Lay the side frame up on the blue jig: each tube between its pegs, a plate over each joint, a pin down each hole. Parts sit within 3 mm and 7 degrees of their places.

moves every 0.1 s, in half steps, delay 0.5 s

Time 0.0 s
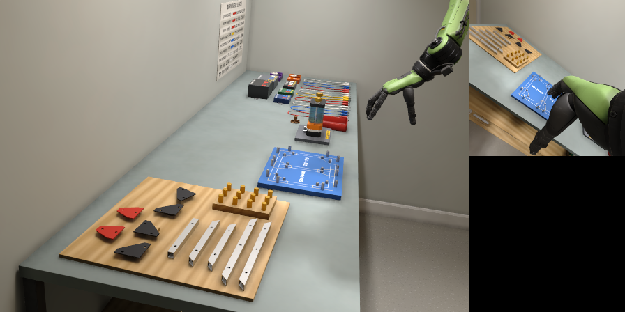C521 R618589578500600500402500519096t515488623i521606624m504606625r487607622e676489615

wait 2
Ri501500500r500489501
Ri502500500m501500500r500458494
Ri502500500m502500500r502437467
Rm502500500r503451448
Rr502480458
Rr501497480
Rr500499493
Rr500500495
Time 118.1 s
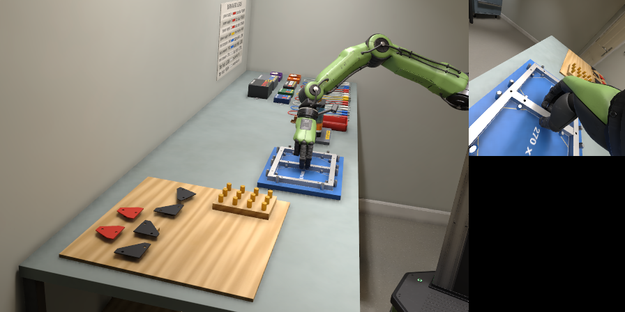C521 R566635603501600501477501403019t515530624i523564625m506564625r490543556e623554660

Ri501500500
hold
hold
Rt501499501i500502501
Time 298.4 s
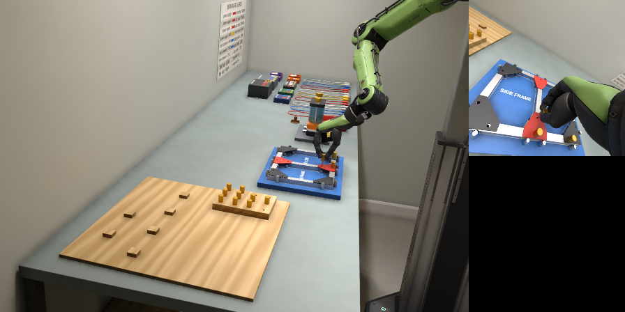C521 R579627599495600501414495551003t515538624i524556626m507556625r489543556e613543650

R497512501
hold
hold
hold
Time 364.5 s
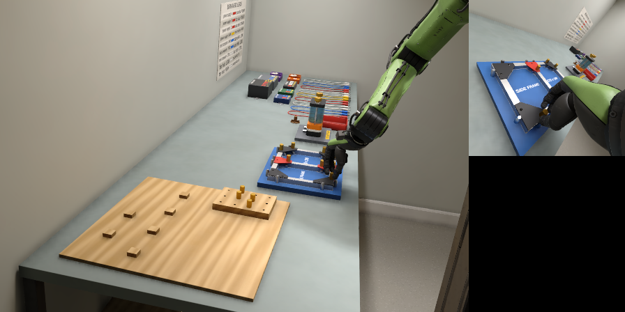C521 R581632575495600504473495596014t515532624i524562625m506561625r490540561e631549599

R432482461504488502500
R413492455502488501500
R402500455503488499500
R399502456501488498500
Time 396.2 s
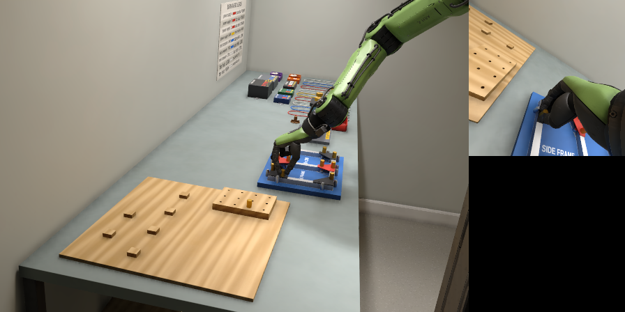C521 R545632575497600501409497541004t515536624i525555626m506555625r490543556e611536603

Ri499502500r500499505
Rr500499505
Rr500499506
R500498500r500499505
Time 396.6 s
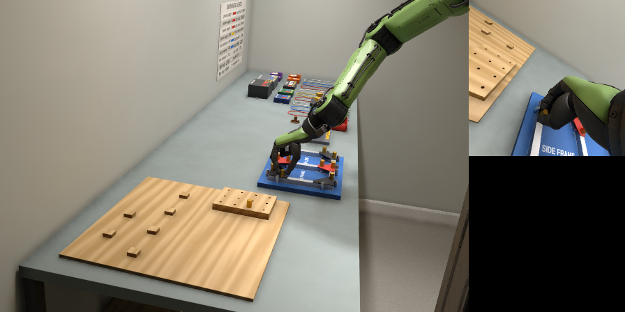C521 R545631575497600501409497541011t515533625i525559626m506559626r490543556e611536603

R500494500500496500500r500499504
R500488500500494500500
R500482500500492500500
R500476500500490500500
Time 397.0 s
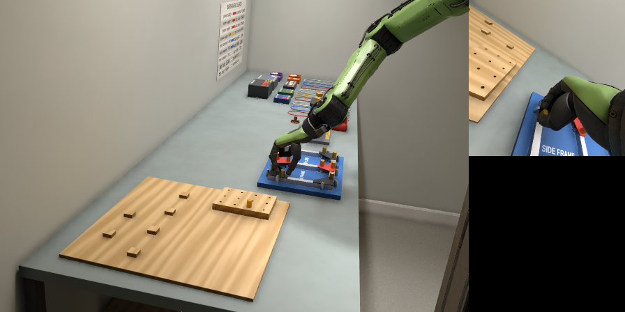C521 R545631575497600501409497541015t515532625i524562626m506562626r490542561e611536603

R500472500500490500500
R501476498500492500500
hold
R502496501
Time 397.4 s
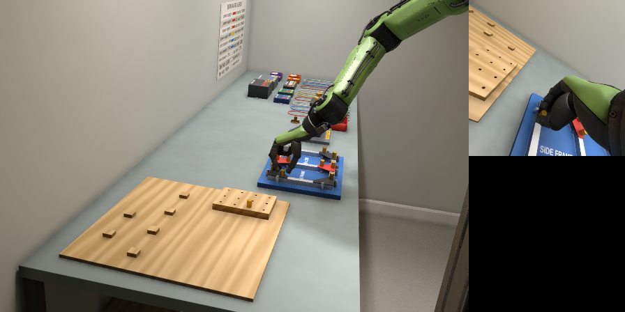C521 R545630575497600501408497538015t515532625i524562626m506562626r490540566e610534604

hold
hold
B500500504
B500500516
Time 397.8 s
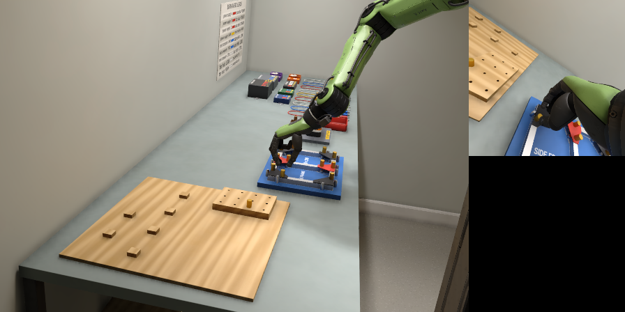C521 R545625575497600501405497532015t515532625i524562626m506562626r490540566e605525606

B500500528
R500500496 B500500529
B500500517
R502500501
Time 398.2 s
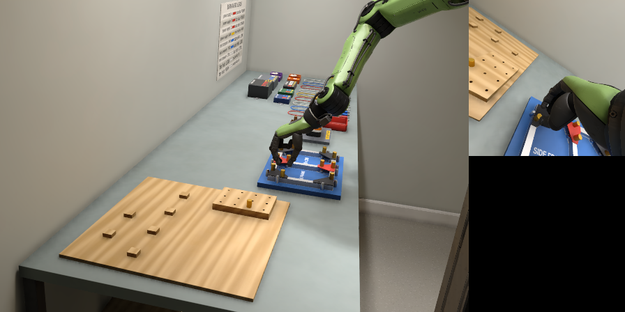C521 R545625575497600500405497532015t515532625i524562626m506562626r490540566e605524606

hold
hold
hold
hold
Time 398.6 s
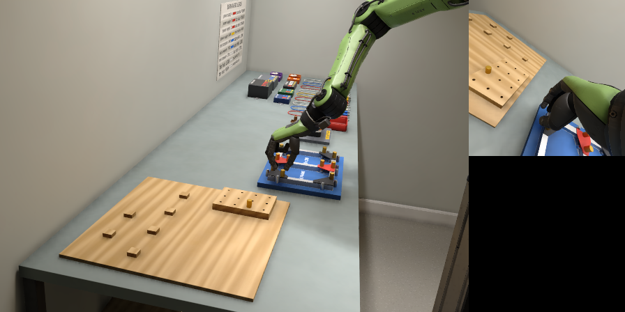C521 R542625565497600500403497526015t515532625i524562626m506562626r490540566e599525601

hold
R492498482501502503500
R484498461500506506500
R472498438501510507500
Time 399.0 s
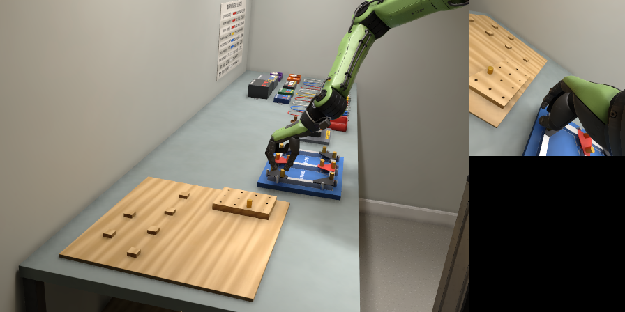C521 R542625566497600500403497526015t515532625i524562626m506562626r490540566e599525601

R461498421501512507500
R452500408500514504500
R444498405500516500500
R440496404500516496500
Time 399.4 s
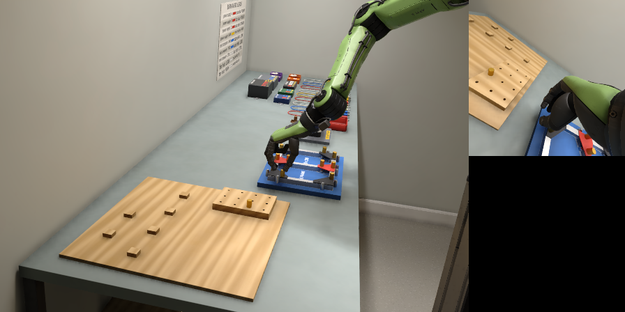C521 R541625563496600501404496527015t515532625i524562626m506562626r490540566e599526600

R440496410499516493500
R450504427497512492500
R463510448497508492500
R481514473498504495500
